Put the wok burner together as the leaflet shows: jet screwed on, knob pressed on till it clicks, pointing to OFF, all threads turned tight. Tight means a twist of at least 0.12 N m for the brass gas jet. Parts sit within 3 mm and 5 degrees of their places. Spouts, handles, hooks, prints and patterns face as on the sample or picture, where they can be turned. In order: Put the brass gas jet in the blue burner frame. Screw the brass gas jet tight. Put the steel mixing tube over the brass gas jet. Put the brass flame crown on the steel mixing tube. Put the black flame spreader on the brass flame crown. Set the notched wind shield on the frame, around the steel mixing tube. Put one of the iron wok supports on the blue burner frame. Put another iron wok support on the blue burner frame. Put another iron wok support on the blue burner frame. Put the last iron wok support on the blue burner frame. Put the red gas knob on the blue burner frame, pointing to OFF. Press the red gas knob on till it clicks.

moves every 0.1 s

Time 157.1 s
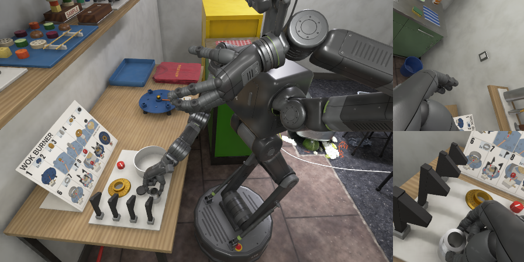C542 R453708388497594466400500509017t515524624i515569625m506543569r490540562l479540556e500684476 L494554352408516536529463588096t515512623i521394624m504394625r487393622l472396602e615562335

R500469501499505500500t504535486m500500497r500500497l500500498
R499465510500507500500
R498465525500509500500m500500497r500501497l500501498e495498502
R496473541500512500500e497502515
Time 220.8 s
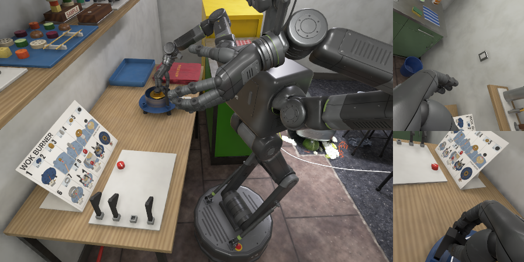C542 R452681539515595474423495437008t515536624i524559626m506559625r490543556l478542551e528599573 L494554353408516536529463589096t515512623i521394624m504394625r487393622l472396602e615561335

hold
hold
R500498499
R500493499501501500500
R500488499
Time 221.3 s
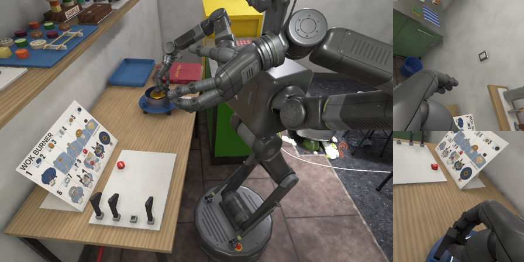C542 R452680539515596475422496437008t515536624i524559626m506559625r490543556l478542551e528599573 L493554353408516536529463589096t515512623i521394624m504394625r487393622l472396602e615561335

R500489499
R500494499
hold
hold
hold
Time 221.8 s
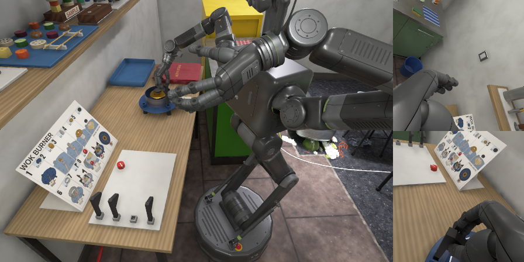C542 R452678539515596475422496437008t515536624i524559626m506559625r490543556l478542551e529598573 L494554353408516536529463589096t515512623i521394624m504394625r487393622l472396602e615561335

R499500499501500499500
R499502499
R499503499501500498500
R499504499
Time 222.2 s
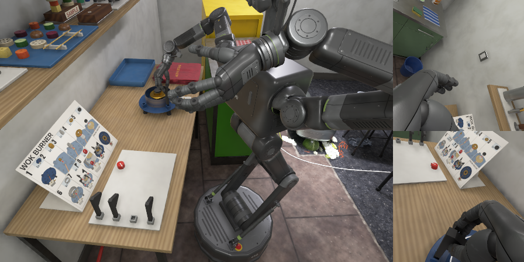C542 R452680539517596476422498437008t515536624i524559626m506559625r490543556l478542551e528598573 L494554353408516536529463589096t515512623i521394624m504394625r487393622l472396602e615561335

R499504499
R499505499
R499504499
R500504499
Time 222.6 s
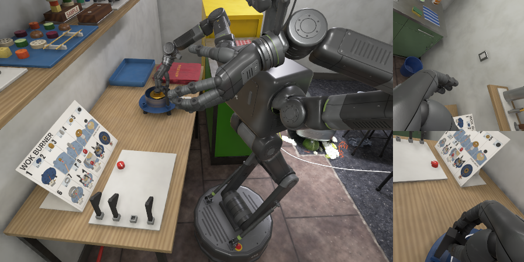C542 R452682540517596476422498437008t515536624i524559626m506559625r490543556l478542551e527599573 L494554353408516536529463589096t515512623i521394624m504394625r487393622l472396602e615561335

R500504499
R500505499
R499505498
R499505498
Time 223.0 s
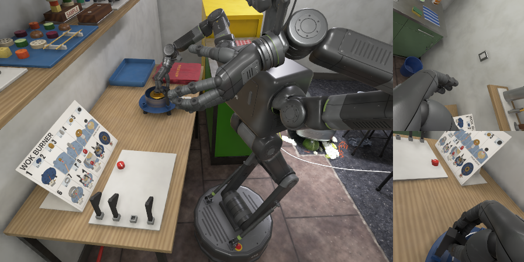C542 R452685539517596476422498437008t515536624i524559626m506559625r490543556l478542551e526600573 L494554353408516536529463589096t515512623i521394624m504394625r487393622l472396602e615561335

R499504499
R500504499
R500504499
R500505499
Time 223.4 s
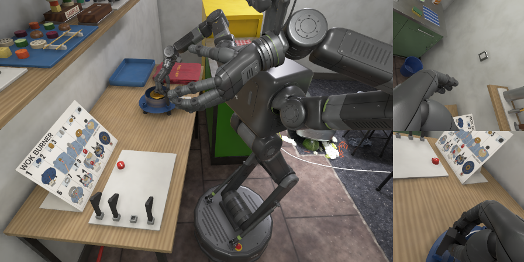C542 R452687539517596476422498437008t515536624i524559626m506559625r490543556l478542551e525601573 L494554353408516536529463589096t515512623i521394624m504394625r487393622l472396602e615561335

R499503499
R500498499
hold
hold
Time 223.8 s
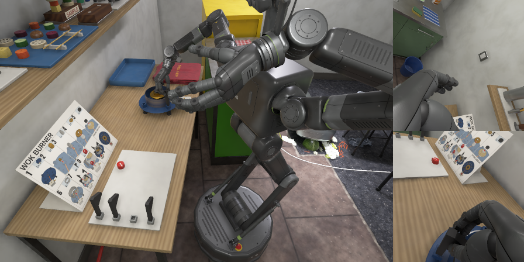C542 R452687540517596476422498437008t515536624i524559626m506559625r490543556l478542551e525601573 L494554353408516536529463589096t515512623i521394624m504394625r487393622l472396602e615561335

hold
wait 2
Rt503523491i498488495m499488494
Rt501507498i499496499m500496499
Rt500499500i500501500m500501500
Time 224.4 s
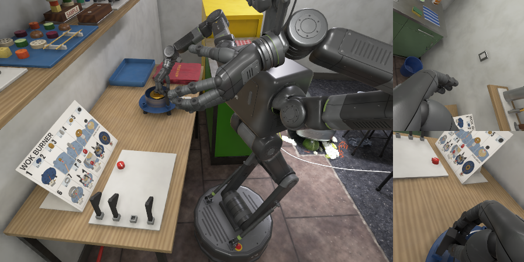C542 R452687540517596476422498437009t515535625i524559626m506559625r490543556l478542551e525601573 L494554353408516536529463589096t515512623i521394624m504394625r487393622l472396602e615561335

Rt500499500i500502500
Rt500499500i500502500m500502500
R499497499t500498500i500502500m500502500
R499489498t500493500i500505500m500506500r500499502l500499501
